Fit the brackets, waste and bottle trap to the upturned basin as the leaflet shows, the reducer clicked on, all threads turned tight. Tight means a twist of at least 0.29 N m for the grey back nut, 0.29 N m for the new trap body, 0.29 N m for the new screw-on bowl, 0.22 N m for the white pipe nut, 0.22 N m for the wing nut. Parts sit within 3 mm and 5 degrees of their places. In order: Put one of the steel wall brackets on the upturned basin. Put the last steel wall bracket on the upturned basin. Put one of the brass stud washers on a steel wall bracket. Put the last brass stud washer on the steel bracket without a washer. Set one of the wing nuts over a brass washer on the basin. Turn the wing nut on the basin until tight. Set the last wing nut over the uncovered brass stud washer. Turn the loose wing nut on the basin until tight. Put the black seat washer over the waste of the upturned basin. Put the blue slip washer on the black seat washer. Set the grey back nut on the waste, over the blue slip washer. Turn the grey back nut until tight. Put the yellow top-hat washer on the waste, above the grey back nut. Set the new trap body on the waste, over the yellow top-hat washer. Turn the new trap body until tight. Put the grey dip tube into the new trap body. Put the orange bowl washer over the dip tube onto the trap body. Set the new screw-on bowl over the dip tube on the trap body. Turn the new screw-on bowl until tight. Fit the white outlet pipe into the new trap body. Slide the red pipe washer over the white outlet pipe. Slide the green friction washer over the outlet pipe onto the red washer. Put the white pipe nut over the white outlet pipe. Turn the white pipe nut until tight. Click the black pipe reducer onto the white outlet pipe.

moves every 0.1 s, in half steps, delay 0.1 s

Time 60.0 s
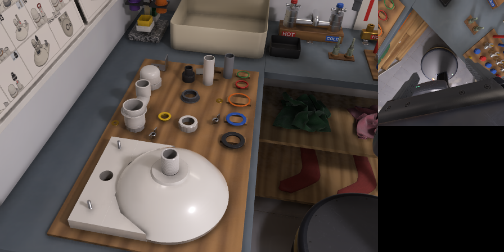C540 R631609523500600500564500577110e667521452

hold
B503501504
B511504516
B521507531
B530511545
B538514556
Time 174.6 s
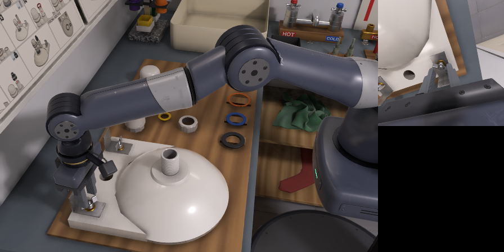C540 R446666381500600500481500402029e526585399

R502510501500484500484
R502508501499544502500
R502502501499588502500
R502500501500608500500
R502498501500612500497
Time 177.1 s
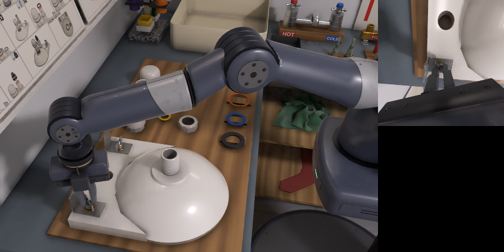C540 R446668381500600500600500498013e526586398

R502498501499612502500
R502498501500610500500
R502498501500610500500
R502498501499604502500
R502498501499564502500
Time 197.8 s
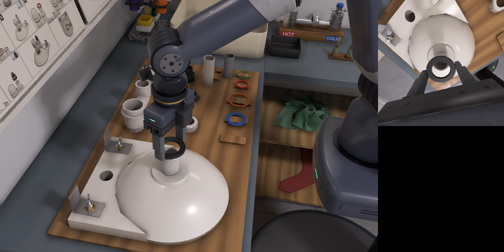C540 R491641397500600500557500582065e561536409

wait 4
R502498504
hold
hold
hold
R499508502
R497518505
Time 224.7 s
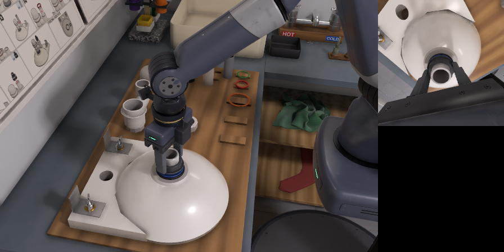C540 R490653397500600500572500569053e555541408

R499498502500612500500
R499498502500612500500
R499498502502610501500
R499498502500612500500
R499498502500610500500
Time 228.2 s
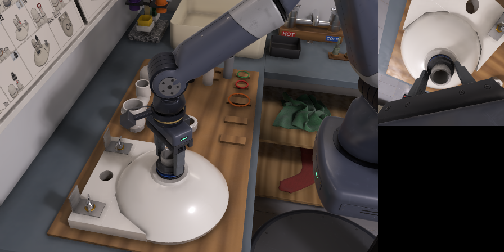C540 R490654397500600499427500569063e555541408

R503498502500390500500
R503498502500390500500
R502498501500388500500
R502500501500388500500
R502500501500390500500
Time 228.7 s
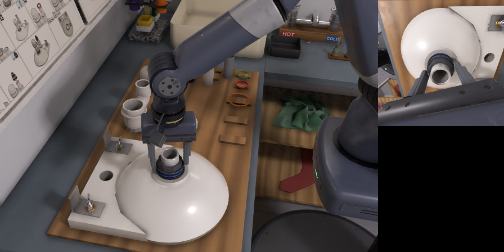C540 R490654397501600500402500481063e555541408

R502498501499390502500
R502498501499388502500
R502498501500390500500
R502498501500390500500
R502498501500414500500
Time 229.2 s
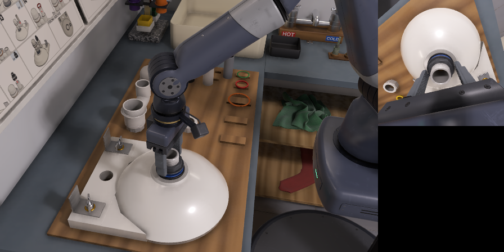C540 R490654397500600500467500406063e555541408

R501498503500458500500
hold
hold
R502500501500502500484
hold
hold
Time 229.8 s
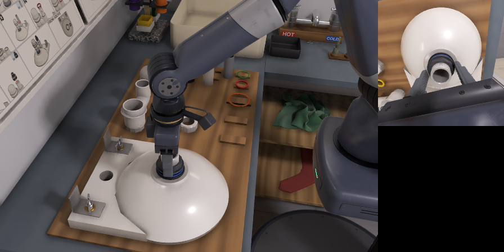C540 R490654398501600500494500400063e555541408

hold
hold
hold
hold
hold
R502498501499524502493
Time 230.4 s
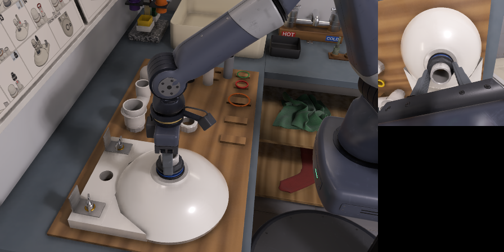C540 R490654398501600500494500400053e555541408

R502498501499568502504
R502498501500600500500
R502498501500610500500
R502498501501612503500
R503498499502612501500
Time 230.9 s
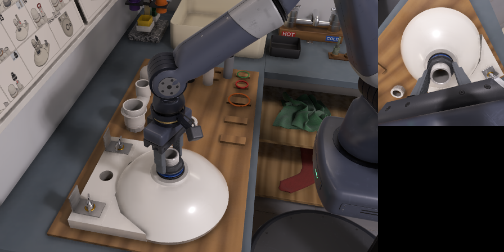C540 R490654398501600500436500423053e555541408

R503498499500610500500
R501498498500610500500
R500498500500612500500
R500498500500612500500
R500498500500610500500
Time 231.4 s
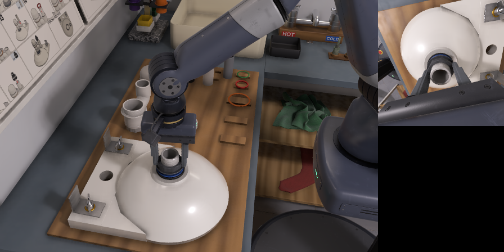C540 R490654398500600500404500528053e555541408

R498498499500610500500
R498498499500612500500
R498498499502612501500
R498498499502612501500
R497498501500612500500
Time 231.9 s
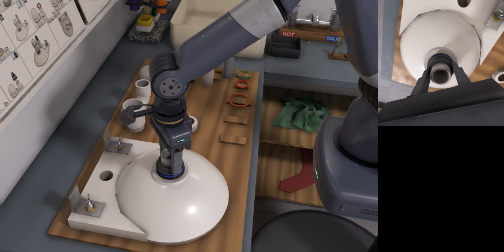C540 R490654398500600500466500594053e555541408

R497498501501612503500
R497498501501610503500
R497498501502612501500
R498498503502612501500
R498498503502614501500
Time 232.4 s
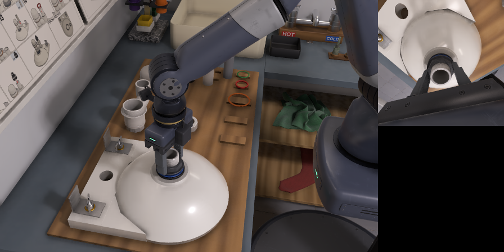C540 R490654397500600499572500569053e555541408

R498498503502610501500
R498498503502612501500
R500498504502610501500
R500498504502610501500
R500498504500612500500
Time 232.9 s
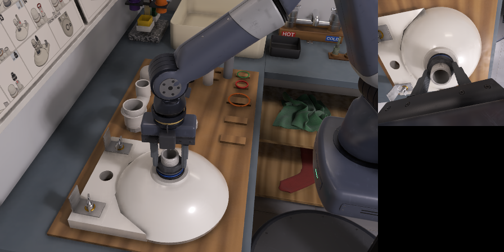C540 R490654397500600499598500482053e555541408

R501498503500612500500
R501498503500610500500
R502498504500586500500
R502498504500542500500
hold
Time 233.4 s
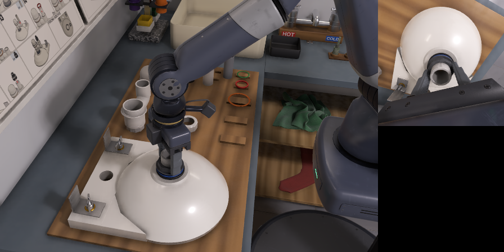C540 R490654397500600500541500409053e555541408

hold
R503498502500498500511
hold
hold
hold
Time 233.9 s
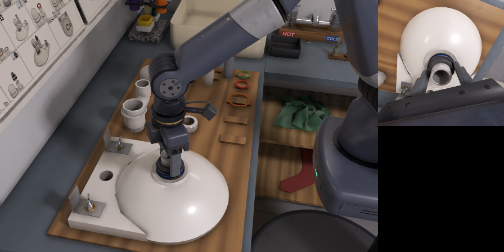C540 R490654398500600500536500407064e555541408

R502498501500492500500
R502498501500454500500
R502498501500412500500
R502498501500394500500
R502498501500390500500
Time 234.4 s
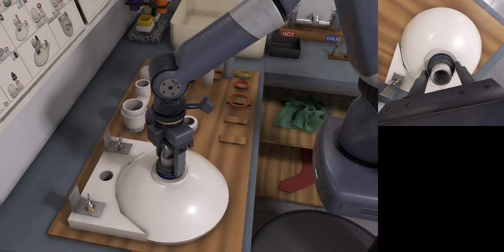C540 R490654398500600500573500431064e555541408

R502500501500388500500
R502500501500388500500
R502498501500388500500
R502498501500390500500
R502498501500390500500
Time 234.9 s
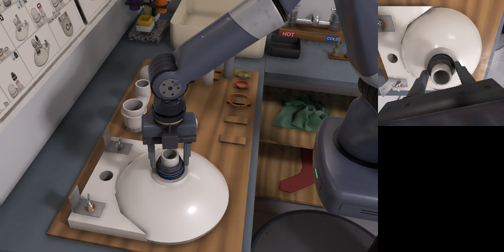C540 R490654397500600500598500519064e555541408

R502498501500390500500
R502498501500388500500
R501498503500390500500
R501500503500388500500
R502500501500388500500
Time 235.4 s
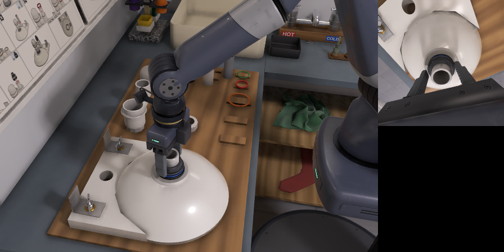C540 R490654398500600500534500594064e555541408

R502498501500388500500
R502498501500388500500
R502498501500390500500
R502498501500388500500
R502498501500390500500
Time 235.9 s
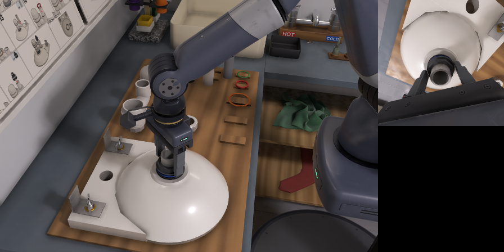C540 R490654398500600500435500576064e555541408

R502498501500390500500
R502500501500388500500
R503500502500388500500
R503498502500390500500
R502498501500388500500
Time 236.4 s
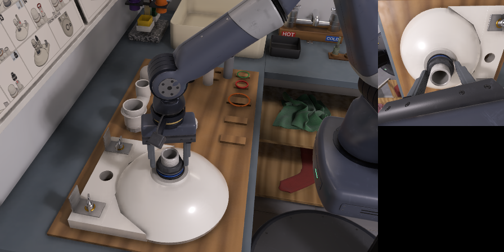C540 R490654398500600500404500472064e554541408

R502498501500388500500
R502498501500390500500
R502498501500388500500
R502498501499396502500
R502500501499434502500
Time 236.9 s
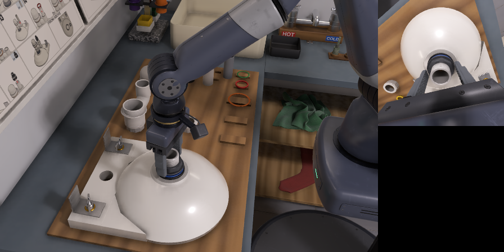C540 R490654398501600500466500406064e554541408

hold
hold
R502498501500500500483
hold
hold
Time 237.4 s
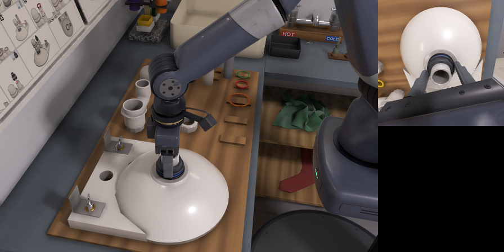C540 R490654398500600500495500400055e555541408

hold
R502498501500508500500
R502498501500546500492
R502498501500588500500
R502498501500608500500
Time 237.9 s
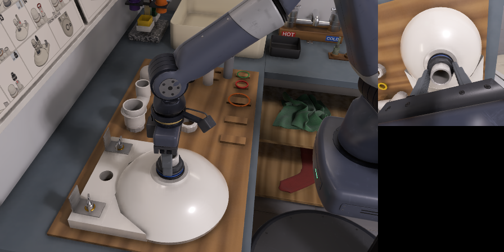C540 R490654398500600500481500402053e555541408

R502498501500612500500
R502498501500612500500
R502498501500610500500
R500498500500612500500
R500498500500612500500
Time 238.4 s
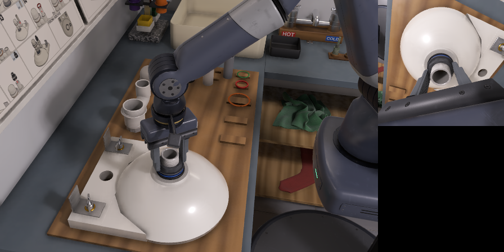C540 R490654398500600500403500476053e554541408

R500498500500612500500
R500498500500612500500
R500498500500612500500
R500498500500610500500
R500498500500610500500
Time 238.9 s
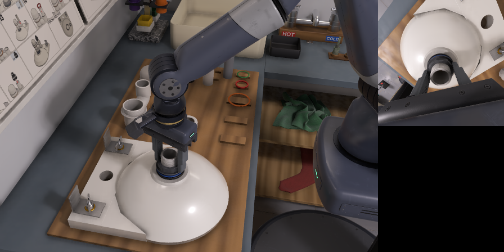C540 R490654398500600500424500565053e554541408

R500498500499610502500
R499498502501612503500
R499498502500610500500
R499498502500610500500
R499498502502612501500
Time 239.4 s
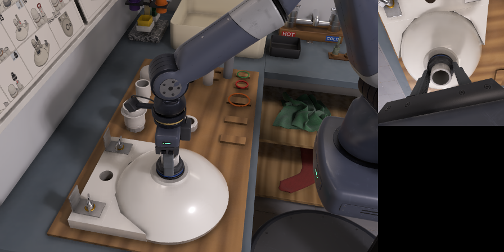C540 R490655397501600499528500596053e554541408

R499498502502612501500
R499498502502614501500
R499498502502612501500
R499498502502612501500
R499498502502610501500
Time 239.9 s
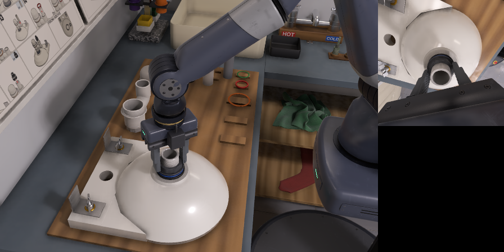C540 R490655397500600499597500524053e554541408

R501498503500612500500
R501498503500612500500
R501498503500612500500
R501498503500612500500
R501498503500606500500
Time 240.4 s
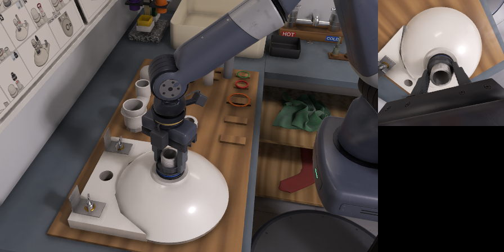C540 R490655397500600500569500428053e554541408

R501498503500564500500
R501498503500522500500
hold
hold
R502498501500500500510
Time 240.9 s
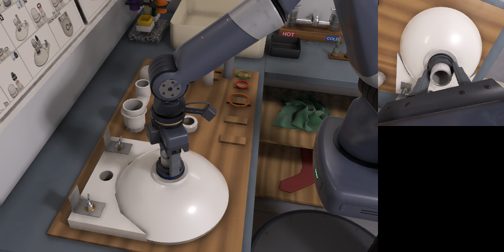C540 R490655397500600500536500407053e554541408

hold
hold
hold
R502498501500492500500
R502498501500452500500
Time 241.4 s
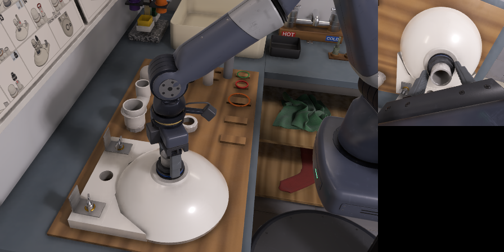C540 R490655397500600500536500407063e554541408

R502500501500412500500
R503500502500392500500
R503498502500388500500
R502498501500390500500
R502498501500388500500
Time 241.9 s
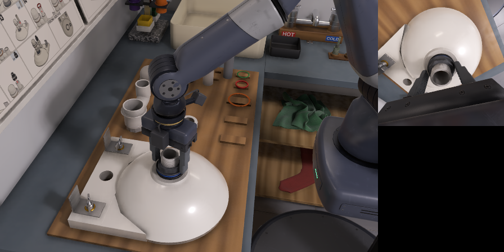C540 R490655398500600500590500457063e554541408

R502498501500388500500
R502498501500390500500
R502500501500388500500
R502500501500388500500
R502498501500390500500
